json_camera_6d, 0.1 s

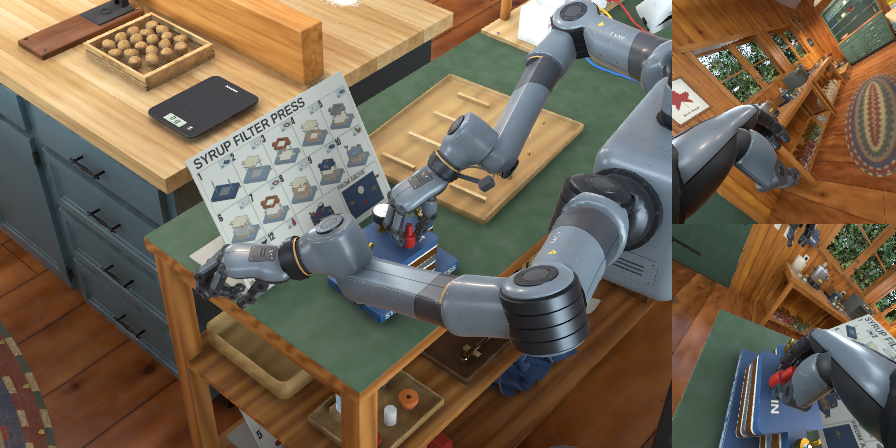R 135 22 1762, -7 78 62, -94 16 -31, 13, tips 16 29 123, 25 61 124, 6 56 124, -13 38 60. L -170 108 1460, -43 67 60, 90 38 22, 40, tips 17 -18 124, 26 -75 125, 6 -75 124, -13 -40 66. Base. Camera 1294, -3 -76 -65
{"right": {"position": [0.135, 0.022, 1.762], "rotation": [0.344, 0.602, -0.720, -0.936, 0.162, -0.312], "gripper": 0.013, "thumb": [0.016, 0.029, 0.123], "index": [0.025, 0.061, 0.124], "middle": [0.006, 0.056, 0.124], "ring": [-0.013, 0.038, 0.060]}, "left": {"position": [-0.170, 0.108, 1.460], "rotation": [0.080, -0.638, 0.766, 0.898, 0.379, 0.222], "gripper": 0.040, "thumb": [0.017, -0.018, 0.124], "index": [0.026, -0.075, 0.125], "middle": [0.006, -0.075, 0.124], "ring": [-0.013, -0.040, 0.066]}, "base": [0.000, 0.000, 0.000]}

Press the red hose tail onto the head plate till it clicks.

{"right": {"position": [0.134, 0.022, 1.762], "rotation": [0.344, 0.603, -0.720, -0.936, 0.162, -0.312], "gripper": 0.001, "thumb": [0.020, 0.058, 0.112], "index": [0.024, 0.047, 0.118], "middle": [0.006, 0.043, 0.117], "ring": [-0.013, 0.037, 0.060]}, "left": {"position": [-0.170, 0.108, 1.460], "rotation": [0.080, -0.639, 0.765, 0.899, 0.379, 0.222], "gripper": 0.040, "thumb": [0.017, -0.018, 0.124], "index": [0.026, -0.075, 0.125], "middle": [0.006, -0.075, 0.124], "ring": [-0.013, -0.040, 0.066]}, "base": [0.000, 0.000, 0.000]}
